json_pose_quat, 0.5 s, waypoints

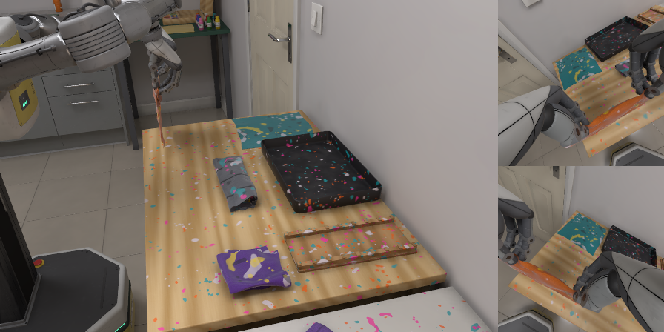R 501 -59 1025, -41 15 -90, 91 2 -41, 0, tips 18 46 133, 24 60 135, 6 62 134, -11 56 131. L 499 92 1024, -40 -16 -90, -91 -2 41, 0, tips 18 -44 134, 25 -58 135, 7 -58 135, -11 -53 132. Base. Camera 528 -1284 1427, 16 86 -49, 98 -20 -4
{"right": {"position": [0.501, -0.059, 1.025], "rotation": [0.203, -0.694, -0.684, 0.092], "gripper": 0.000, "thumb": [0.018, 0.046, 0.133], "index": [0.024, 0.060, 0.135], "middle": [0.006, 0.062, 0.134], "ring": [-0.011, 0.056, 0.131]}, "left": {"position": [0.499, 0.092, 1.024], "rotation": [0.201, 0.707, -0.672, -0.091], "gripper": 0.000, "thumb": [0.018, -0.044, 0.134], "index": [0.025, -0.058, 0.135], "middle": [0.007, -0.058, 0.135], "ring": [-0.011, -0.053, 0.132]}, "base": [0.000, 0.000, 0.000]}

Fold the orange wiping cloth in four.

{"right": {"position": [0.501, -0.058, 1.025], "rotation": [0.200, -0.694, -0.686, 0.091], "thumb": [0.018, 0.054, 0.130], "index": [0.023, 0.054, 0.133], "middle": [0.006, 0.059, 0.134], "ring": [-0.012, 0.057, 0.131]}, "left": {"position": [0.499, 0.092, 1.025], "rotation": [0.201, 0.707, -0.672, -0.088], "thumb": [0.019, -0.053, 0.130], "index": [0.024, -0.052, 0.133], "middle": [0.006, -0.056, 0.134], "ring": [-0.011, -0.054, 0.132]}}
